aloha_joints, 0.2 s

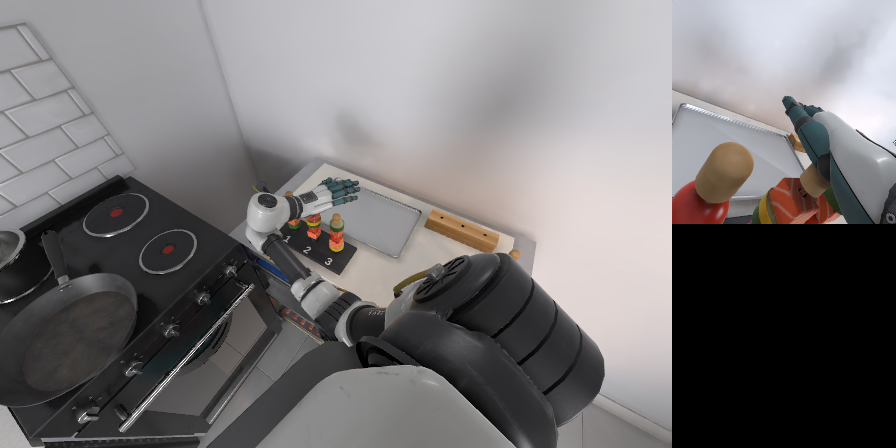R joints 20 -1 78 -69 -101 89, 439 -388 139, -4 -50 -87, -17 -85 50, 29, tips 56 104 75, 26 140 101, 4 154 101, -18 145 97, -40 123 85. Torso joints 451. Base. Head -43 50. Camera 48 -55 689, 47 -43 -77, -68 -73 0
[0.356, -0.015, 1.368, -1.203, -1.767, 1.545, 0.30, 0.056, 0.104, 0.075, 0.026, 0.140, 0.101, 0.004, 0.154, 0.101, -0.018, 0.145, 0.097, -0.040, 0.123, 0.085, 0.451, 0.000, 0.000, 0.000, -0.745, 0.880]

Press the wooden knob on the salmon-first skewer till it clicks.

[0.379, -0.024, 1.300, -1.205, -1.750, 1.592, 0.30, 0.056, 0.103, 0.074, 0.027, 0.144, 0.096, 0.004, 0.154, 0.102, -0.018, 0.145, 0.097, -0.040, 0.123, 0.085, 0.451, 0.000, 0.000, 0.000, -0.745, 0.880]
